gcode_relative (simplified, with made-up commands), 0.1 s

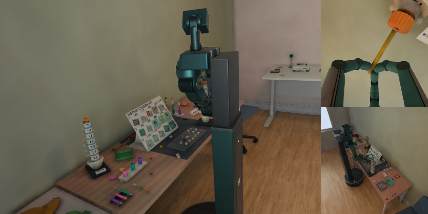R 242 -570 440, 94 -35 -4, 35 94 2, 5, tips 0 -17 136, 6 3 135, -8 5 134. Base. Camera -441 1176 841, 49 -80 -33, -87 -48 -12

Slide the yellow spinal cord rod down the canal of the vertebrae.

G91 G1 X-0.2 Y-0.4 Z-12.2 A0.0 B0.0 C0.0 S0.0
